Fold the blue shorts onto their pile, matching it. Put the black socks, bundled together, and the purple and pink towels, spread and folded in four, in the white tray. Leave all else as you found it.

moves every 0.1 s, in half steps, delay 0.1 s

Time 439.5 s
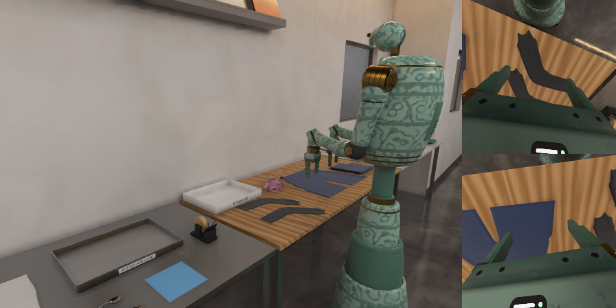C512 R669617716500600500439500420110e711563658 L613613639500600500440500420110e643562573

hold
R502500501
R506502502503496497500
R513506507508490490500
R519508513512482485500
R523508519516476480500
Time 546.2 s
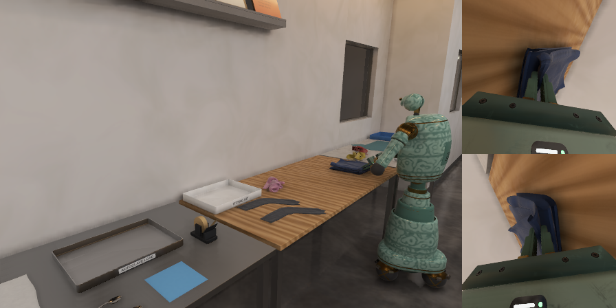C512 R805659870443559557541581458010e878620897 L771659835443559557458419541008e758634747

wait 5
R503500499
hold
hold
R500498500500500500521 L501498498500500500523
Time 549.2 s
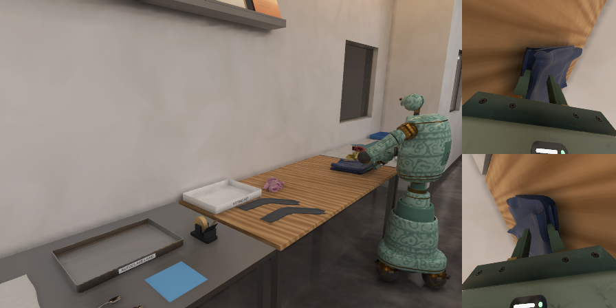C512 R806657869446564555545577455035e878620897 L772657834446564554455423545039e740615767

R512474489483500483505 L513480488483500483500
R510472489483498481500 L510476489481500481500
R509472493483500481500 L509472493481500481500
R509470493481502483500e486494504 L509468493481500483500
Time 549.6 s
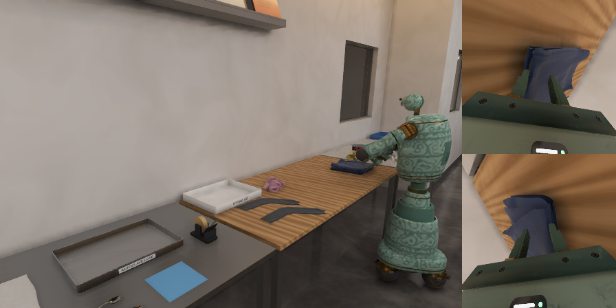C512 R809651867455577545555563446040e878620897 L774652832456578545445437555039e738612768

R506468494483500483500 L506466494483500483503
R504468495484500484503e474474514 L504466495483500483500
R501468498484500484504e470460524 L499466497484500484500
R499466504486500485500e470450530 L496468501486500486500
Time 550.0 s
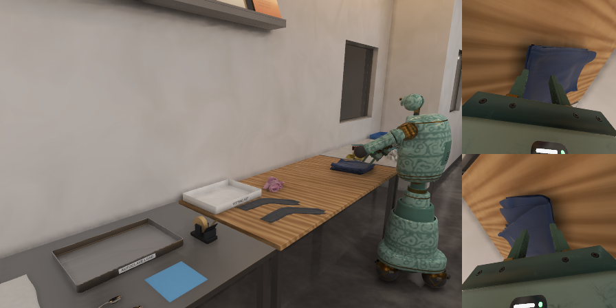C512 R809644866465587534562549438044e873614901 L775644831466588534438452562042e735606771

R497464509486500485500e475444529 L492466506486500486503
R493464513486500485500 L488464509486500486500
R490464516486500485503 L484462509486500486500
R489464519486500486500 L479462512486500486500
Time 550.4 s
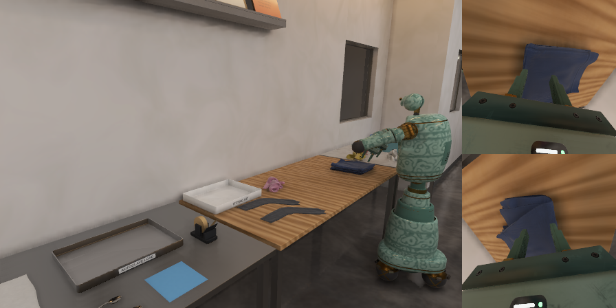C512 R808636868476594525566535434047e868603906 L773636832476594524434466567045e732597773

R485460524486500486500 L475460517486500486504
R482460528486500486500 L474460519486500486500
R483464524488500487500 L475464517488500487500
R487474519493500491500 L481474512493500491500
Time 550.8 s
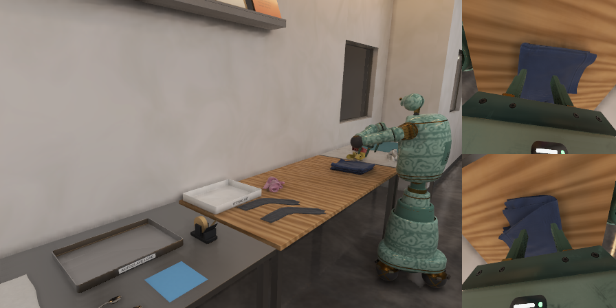C512 R804627874486598514569520431047e866594910 L767628836486598514431481570049e729589774

R492484512495500496503 L489484507495500496500
L495492502
R500498500
L500500500
